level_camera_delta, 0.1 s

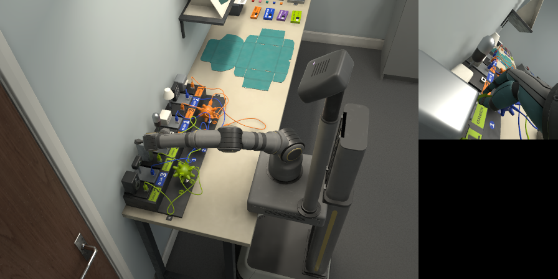R -280 1366 1136, -5 98 18, 37 -14 92, 2, tips 12 28 104, 14 49 106, 6 38 52. Base. Camera 1491, -5 77 64, 100 7 0

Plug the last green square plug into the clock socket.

R499501502485500490498t501509498i502491497m500500501 B500500500
